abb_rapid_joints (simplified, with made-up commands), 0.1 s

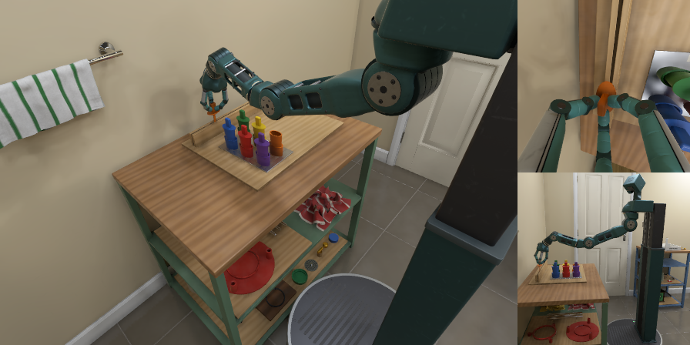R joints 3 59 48 -13 -56 -155, 773 -44 134, 26 4 -97, -90 39 -22, 12, tips 0 -15 151, 13 7 151, -12 7 151. Torso joints 587. Base. Camera -127 530 679, 58 -50 -65, -69 -72 -6
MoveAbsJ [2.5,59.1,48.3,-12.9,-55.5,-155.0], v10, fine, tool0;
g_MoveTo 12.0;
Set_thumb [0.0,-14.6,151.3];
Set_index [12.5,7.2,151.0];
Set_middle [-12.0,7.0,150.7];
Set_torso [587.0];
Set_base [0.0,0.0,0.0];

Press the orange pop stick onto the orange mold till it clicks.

MoveAbsJ [1.7,60.0,55.8,-16.6,-65.4,-151.4], v300, fine, tool0;
g_MoveTo 0.0;
Set_thumb [0.0,-7.6,148.4];
Set_index [4.6,2.3,146.9];
Set_middle [-5.0,3.0,146.7];
